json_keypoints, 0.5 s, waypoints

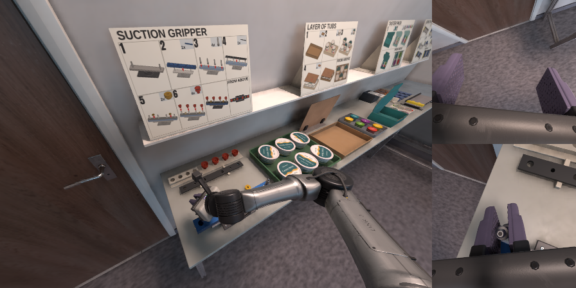R 494 -71 137, 62 40 -67, 55 -83 1, 13. L 293 457 370, 62 -4 -79, -34 -91 -22, 94. Base. Head -24 42. Camera 236 -34 640, 68 -30 -67, -41 -91 0
{"right": {"points": [420.1, -119.7, 217.9, 485.4, -57.6, 136.9, 503.6, -85.3, 137.2]}, "left": {"points": [219.3, 461.6, 464.3, 273.9, 404.4, 357.6, 312.7, 508.7, 382.4]}, "base": [0.0, 0.0, 0.000], "head": [-0.418, 0.729]}

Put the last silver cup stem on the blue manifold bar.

{"right": {"points": [377.1, -112.9, 206.5, 442.5, -52.6, 125.4, 454.5, -68.7, 125.5]}, "left": {"points": [219.7, 461.7, 463.9, 274.3, 404.5, 357.2, 313.1, 508.7, 382.0]}, "base": [0.0, -0.2, 0.000], "head": [-0.416, 0.730]}
